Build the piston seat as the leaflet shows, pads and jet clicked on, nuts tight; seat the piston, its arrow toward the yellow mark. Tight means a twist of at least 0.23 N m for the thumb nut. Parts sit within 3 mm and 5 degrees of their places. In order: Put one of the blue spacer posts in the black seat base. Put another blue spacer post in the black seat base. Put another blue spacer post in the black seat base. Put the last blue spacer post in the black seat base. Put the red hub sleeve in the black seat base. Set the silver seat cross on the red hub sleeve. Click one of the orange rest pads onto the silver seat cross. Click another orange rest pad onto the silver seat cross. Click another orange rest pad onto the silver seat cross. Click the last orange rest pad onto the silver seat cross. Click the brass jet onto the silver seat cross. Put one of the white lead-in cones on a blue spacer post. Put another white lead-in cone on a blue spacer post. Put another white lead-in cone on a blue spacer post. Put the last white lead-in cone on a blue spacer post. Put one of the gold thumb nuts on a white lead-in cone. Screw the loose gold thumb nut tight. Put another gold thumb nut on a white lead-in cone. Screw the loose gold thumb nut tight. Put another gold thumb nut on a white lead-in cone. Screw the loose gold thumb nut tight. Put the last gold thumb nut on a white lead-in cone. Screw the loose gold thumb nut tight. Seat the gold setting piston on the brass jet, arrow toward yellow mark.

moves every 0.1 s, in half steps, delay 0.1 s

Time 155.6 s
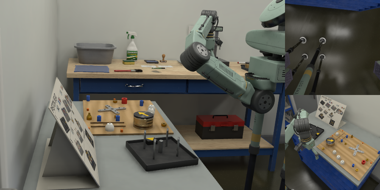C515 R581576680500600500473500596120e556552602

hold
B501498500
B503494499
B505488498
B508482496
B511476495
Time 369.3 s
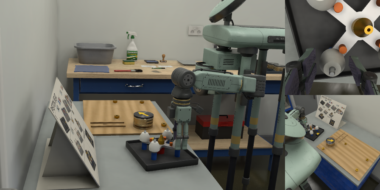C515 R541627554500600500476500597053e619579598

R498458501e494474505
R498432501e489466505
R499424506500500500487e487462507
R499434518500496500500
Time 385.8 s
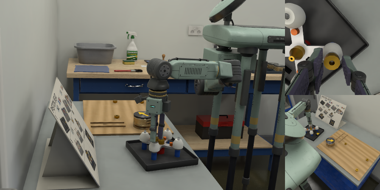C515 R518618545500600500480500402031e592565597

R500498500500416500500e502506499
R500500500500446500487
R502502499500488500500
R500500500500526500500
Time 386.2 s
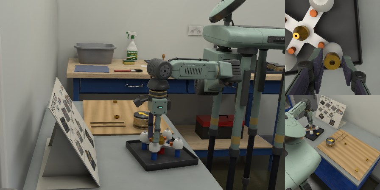C515 R518618545500600500521500402026e592566596

R500500500500566500500
R500500497500596500500e502512496
R500500497500612500500
R500500497498612501500
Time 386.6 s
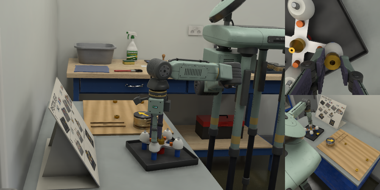C515 R518618545500600500463500407024e592568595

R499500498498614501500e502514496
R499500498498614501500
R499500498500612500500e498510497
R499500498500612500500
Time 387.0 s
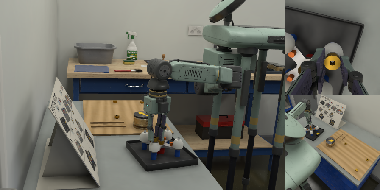C515 R518618545500600500408500462024e592571594

R499500498500612500500e500512497
R499500498498612501500
R499500498498616501500e499510496
R499500498500616500500
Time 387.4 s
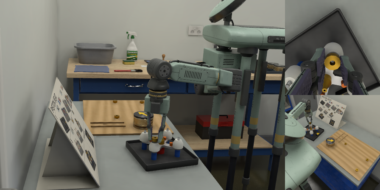C515 R518618545500600500408500538024e593574594

R499500498500614500500e499508498
R497500500501614502500
R497500500501614502500e499508498
R497500500501614502500
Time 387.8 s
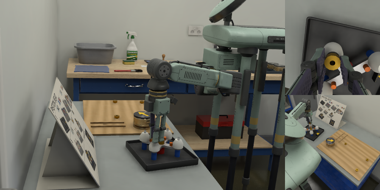C515 R519618545501600500463500593024e592576593

R497500500500614503500e500508497
R499500498501614502500
R499500498500614500500e500504500
R498500501500616500500
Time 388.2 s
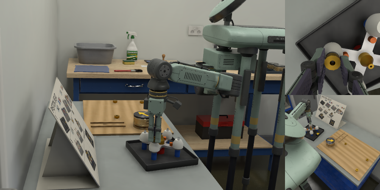C515 R519618545500600500540500591024e592578593

R498500501500614500500
R500500500501612502500e502506499
R500500500501614502500
R500500500500614500500
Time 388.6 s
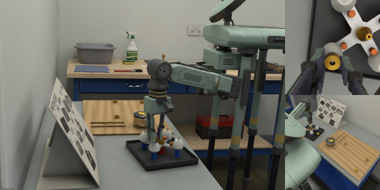C515 R518618545500600500590500544024e592579592

R500500500500612500500e500506500
R500500500501612502500
R500500500501612502500e500502500
R500500500500608500500
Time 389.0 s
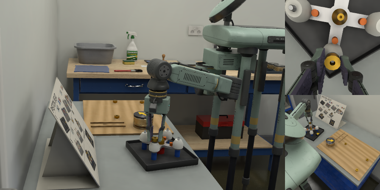C515 R518618545500600500591500458024e592581592

R500500500500586500500
R500500500501558502500
R500500500500528500500
R500500500500510500500
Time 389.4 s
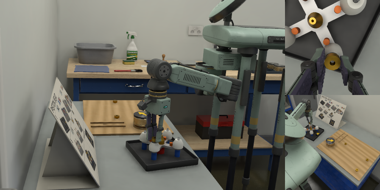C515 R518618545500600500563500422024e591582592

hold
hold
R500500500500484500515e504494502
R500500500500462500507
R500500500500430500500
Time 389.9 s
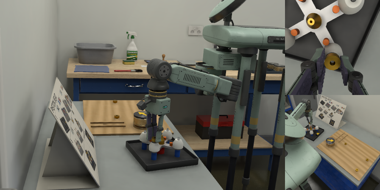C515 R518618545500600500568500427026e592581592

R500500500500404500500e501494502
R500500500500392500500
R502500499500386500500e504490502
R500500500500388500500
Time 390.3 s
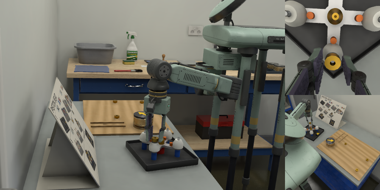C515 R518618545500600500599500484031e592580592

R500500500500386500500e501492502
R498500501500388500500
R500500500500390500500e501492502
R500500500500388500500
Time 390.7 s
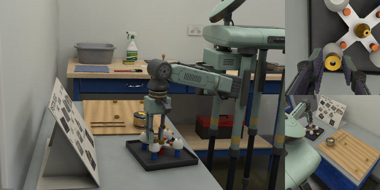C515 R518618545500600500586500551031e592579592

R500500500500386500500e501490502
R498500501500388500500
R500498500500388500500e502488503
R500500500500388500500
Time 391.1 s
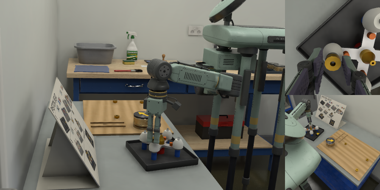C515 R518618545500600500523500597031e592578593

R500500500500386500500e500488503
R498500501500386500500
R500500500500388500500e500488503
R500500500500388500500
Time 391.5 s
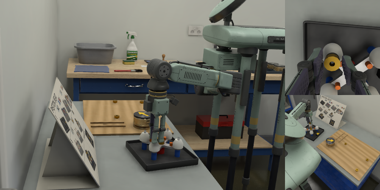C515 R518618545500600500439500579031e592575593

R500500500500388500500e500488503
R500500500500386500500
R499500498500388500500e498484504
R499500498501386502500
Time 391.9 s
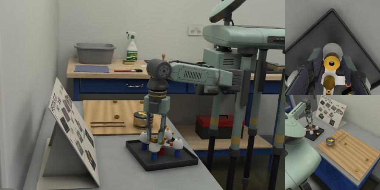C515 R518618545500600500402501522031e592574594

R500498500500390500500
R502500499500386500500e501486504
R500500500500388500500
R500500500500388500500
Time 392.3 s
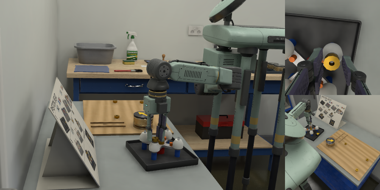C515 R518618545500600500422500437031e592570595

R502500499500388500500e501486504
R500500500500386500500
R500498500500392500500e500482507
R500500500500418500500
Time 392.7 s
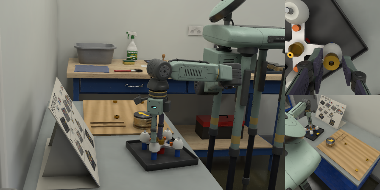C515 R518618545500600500490500400031e592567596

R502500499500446500487
R500500500500488500500
R500500500500526500500
R498500501500568500500e502506499
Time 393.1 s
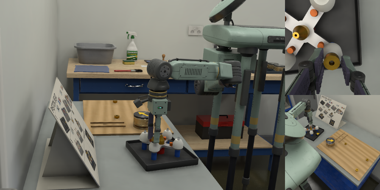C515 R518618545500600500521500402026e592567596

R500500500500596500500
R500500500500608500500
R500500500500612500500e502514496
R500500500500612500500
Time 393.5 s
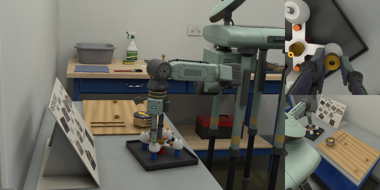C515 R518618545500600500454500411024e592570595

R500500500500612500500e500510497
R500500500501612502500
R499500498501614502500e500512497
R499500498500614500500
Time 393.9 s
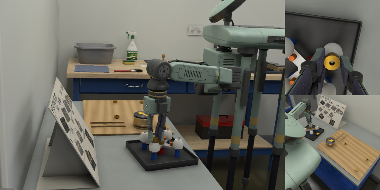C515 R518618545500600500404500471024e592573594

R499500498498612501500e500510497
R499500498498610501500
R499500498498612501500e500508497
R499500498500612500500
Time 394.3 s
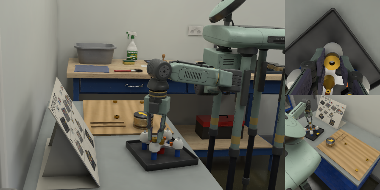C515 R518618545500600500408500539024e592574594

R499500498500612500500e502510499
R499500498500612503500
R499500498500614503500e500504497
R499500498501614502500
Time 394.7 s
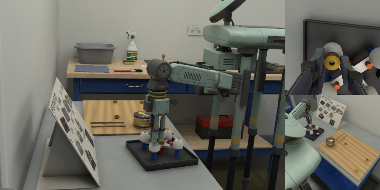C515 R518618545500600500472500596024e592577593

R499500498500614500500
R499500498498614501500e498506497
R499500498498612501500
R499500498500610503500e502502499
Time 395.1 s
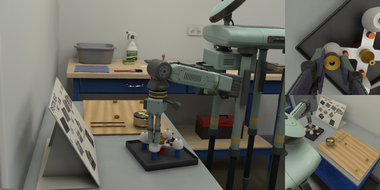C515 R519618545501600500550500587024e592578593

R499500498501612502500
R499500498500612500500
R497500500498612501500e499506498
R497500500498614501500
